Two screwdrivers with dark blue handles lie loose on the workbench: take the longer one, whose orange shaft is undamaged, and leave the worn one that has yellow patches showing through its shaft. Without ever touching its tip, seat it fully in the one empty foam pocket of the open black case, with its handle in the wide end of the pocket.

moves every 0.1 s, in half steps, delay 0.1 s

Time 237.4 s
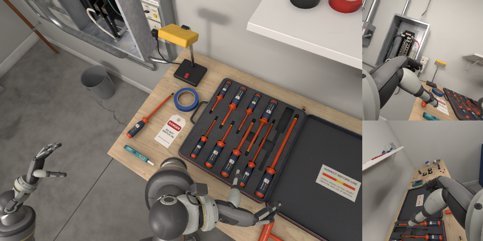C567 R524625259560542568572509431081t513490603i518589604m503590605r489590602l476588586e470677277 L377664286594522526514543411080t513510603i518411604m503411605r489410602l476412586e324719198

hold
R501502510496492504500t500503501i500497501m500496500r500496500l500497501
R506502523490480510500t500507501i500493501m500493500r500493500l500495503
R510504541485464513500t500510501i500490501m500490500r500490500l500493504
R512508556480450517500t500511500i500489500m500489500r500489500l500494503e455444512
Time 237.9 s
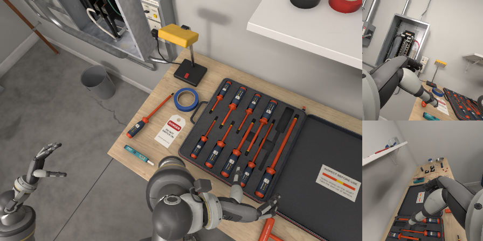C567 R525626262551548571578509438078t513494604i518584606m503585605r490585602l476585588e469675278 L377664287594522526514543411080t513510603i518411604m503411605r489410602l476412586e325719198

R510514572479440519500t500509500m500493500r500494500e441432509
R508518583482432519500t500514501i500494501r500495500l501495502e445426505
R506526590485428516500t500501500i500499500r500499500l500495502e450424499
R501530596489424514500t500501500i500497500m500496500r500496500e462430496
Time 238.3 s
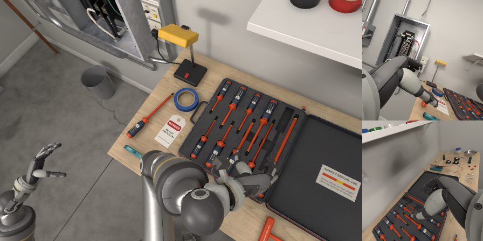C567 R525630279508563577596514478055t513507605i518574606m503576605r490576602l477578591e459661279 L377664286594522526514543411080t513510603i518411604m503411605r489410602l476412586e325719198

R491536600493424510500t501513498i500493499m500495499l500497501e480448497
R482544603497424509500t502532493i500484499m500491499
R473552605499424507500t500498500i500501500m500499500
R463554601500426506500i500505500
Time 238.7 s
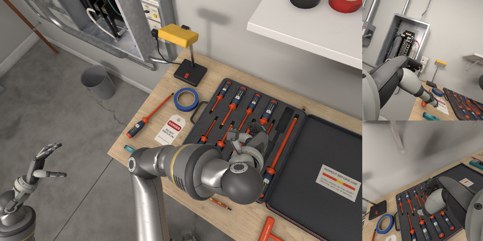C567 R520638301461566564592522533029t514525602i518564605m503570604r490573602l477574592e454650279 L377664287594522526515543411080t513510603i518411604m503411605r489410602l476412586e324719198

R454558595501428501500e501500499
R447562591503428500500e496494499
R438564585504430501500e496492499
R430564580506430500500e497496500
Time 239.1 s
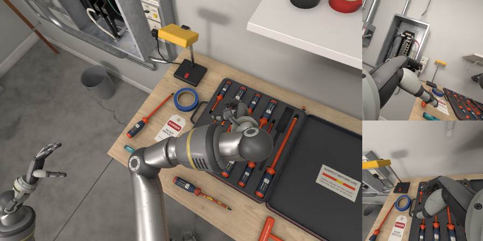C567 R509651320432565535561522576053t513507605i518572605m503572605r490573602l477574592e454649279 L377664286594522526514543411080t513510603i518411604m503411605r489410602l476412586e324718198

R424564571508432500500e497500500
R420564564511434500500e500506500
R416564560511436500500e503512500
R411566553513438501500e504516501
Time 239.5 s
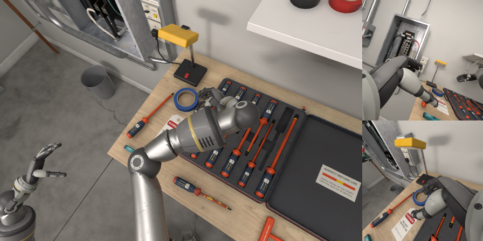C567 R491665334423563501515516598053t513506605i518572605m503572605r490573602l477574592e454649279 L377664286594522526514543411080t513510603i518411604m503411605r489410602l476412586e324719199

R407566546514440503500e504520501
R404564540516440504500e507528501
R401562532520442506500e510532501
R398562526521442507500e510536501
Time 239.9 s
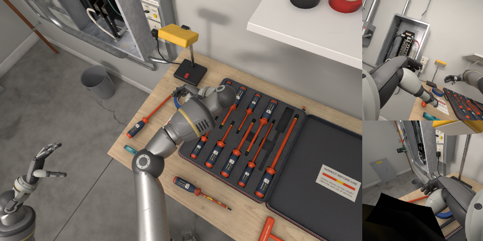C567 R470679342427563473469505595053t513506605i518572605m503572605r490573602l477574592e455654279 L377664286594522526514543411080t513510603i518411604m503411605r489410602l476412586e324719198

R401556518520446508500e513534501
R410552512518454507500e516532501
R422540505518462507500e516524498
R435534498516468507500e517520500
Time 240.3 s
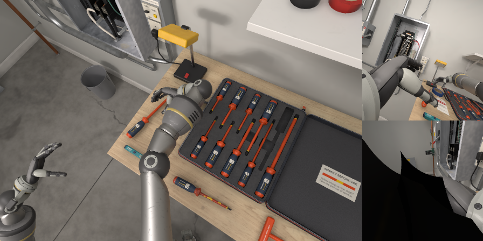C567 R450691345438565456436490576053t513506605i518572605m503572605r490573602l477574592e458661279 L377664287594522526514543411080t513510603i518411604m503411605r489410602l476412586e324719199

R450528499513476504500
R460522500509482503500
R476510499507488501500
R491504497
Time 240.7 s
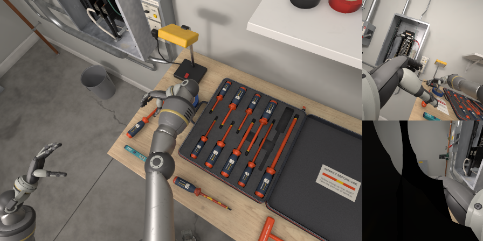C567 R440696344444566451424481562053t513506605i518572605m503572605r490573602l477574592e461665279 L377664287594522526514543411080t513510603i518411604m503411605r489410602l476412586e325719198

hold
hold
R499502499
R494510486500496500500
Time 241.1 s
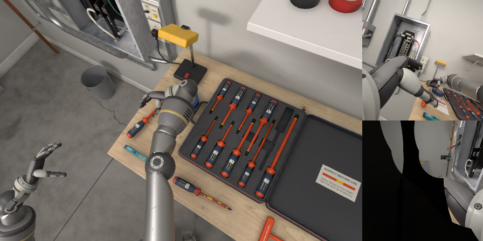C567 R440696344444567451423481561053t513506605i518572605m503572605r490573602l477574592e462665279 L377664287594522526514543411080t513510603i518411604m503411605r489410602l476412586e325718198

R490524473500490500500
R486540466499484501500
R486548469499480501500
R488548475500484500500
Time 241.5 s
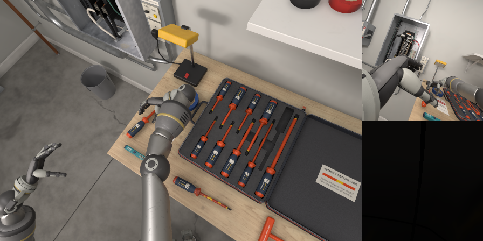C567 R437703338448566446418481554053t513506605i518572605m503572605r490573602l477574592e457668278 L377664286594522526514543411080t513510603i518411604m503411605r489410602l476412586e325718198

R491542483
R491536489500498500500
R497530492
R501522496r499494501
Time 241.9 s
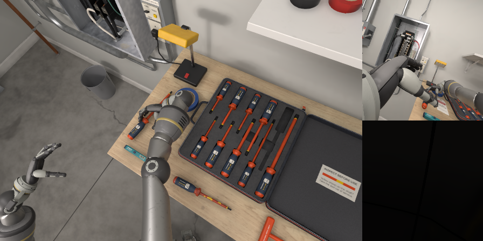C567 R435711335451567444416480550054t513506605i518572605m503573605r490576602l477574592e456673277 L377664286594522526514543411080t513510603i518411604m503411605r489410602l476412586e325718198

hold
Rr500499500
hold
Rr500501500
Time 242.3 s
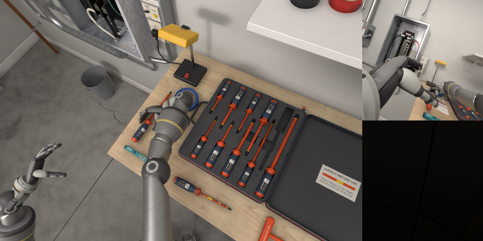C567 R435713334451567444416480550054t513506605i518572605m503573605r489572602l477574592e456675277 L377664286594522526514543411080t513510603i518411604m503411605r489410602l476412586e324718198

Rt500502500i500498500m500498500r500504500l500503499
Rt502515500i500490501m500491501r500511500l500510496
Rt501519501r500513498l500508497
Rt503526497i500491500m500491500r499513498l499506497
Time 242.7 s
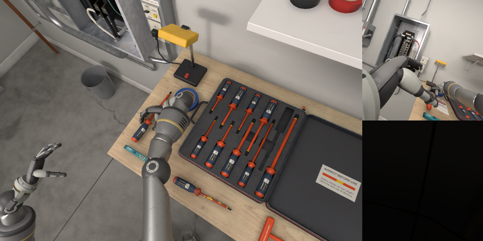C567 R436713334451567443416480550042t514513605i518567606m503568606r489579603l477580590e456675277 L377664286594522526514543411080t513510603i518411604m503411605r489410602l476412586e325718198

Rt503525495i500489499m500492499r499513497l498505498
Rt504525492i500488498r499513496
Rt503525490i500488498m500494499r499513495
Rt502525490m500491499r499511495l499504498
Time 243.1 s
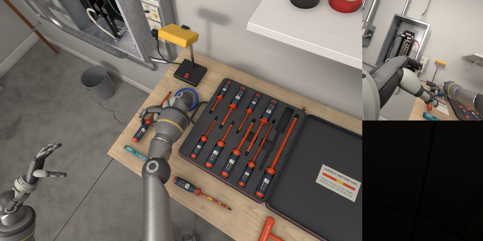C567 R436713334451567444416480550019t516531604i518563606m503562606r488595599l475584588e456675277 L377664286594522526514543411080t513510603i518411604m503411605r489410602l476412586e325718198

Rt501524490l499504498
Rt499524489m500490498r499505498l499504497
Rt498525489r500504499l499504497
Rt498524489i500486497l499504497
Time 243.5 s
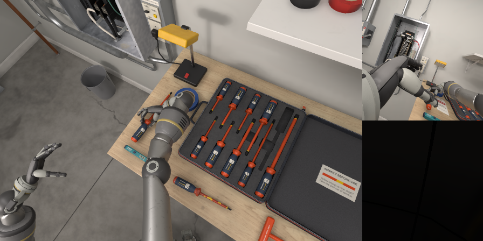C567 R436713334451567444416480550018t517534604i518564606m503563607r487605594l474588586e456675277 L377664286594522526514543411080t513510603i518411604m503411605r489410602l476412586e325718198

hold
R500500500
R500490500
R500474500
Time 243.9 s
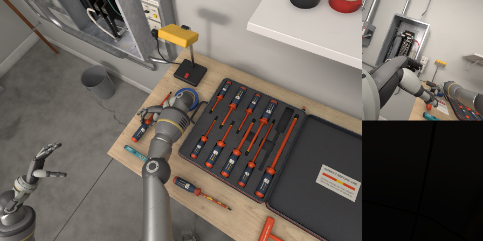C567 R436712334451566443416480550018t515533605i518564606m503563607r488607594l474589585e456675277 L377664286594522526514543411080t513510603i518411604m503411605r489410602l476412586e325718198

R499458501e483462506
R500448500e483442509
R500450500e489444506
R500458500e492456503
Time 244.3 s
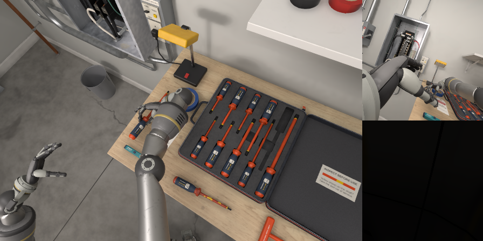C567 R436703334451566444416480550018t514533605i518564606m503564608r488607594l474590585e453667278 L377664286594522526514543411080t513510603i518411604m503411605r489410602l476412586e324719199

R500474500e496472501
hold
R500498500
hold
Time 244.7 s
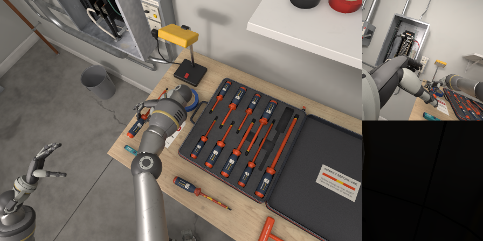C567 R436699334451566443416481550018t514533605i518564606m503564608r488607594l474590585e452661278 L377664286594522526514543411080t513510603i518411604m503411605r489410602l476412586e324719198

hold
R511490500503508500500e487480499
R528478497506520497500e473458496
R548468494507532496500e467440493
